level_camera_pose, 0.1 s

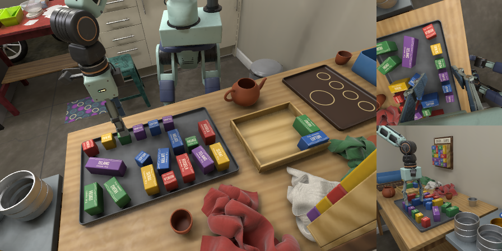R -240 445 420, 0 100 -1, -32 1 95, 76. Camera 1352, -6 75 65, 100 8 0
R440611355500600499468501595076

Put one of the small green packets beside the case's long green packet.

R436612355500600499468501595076
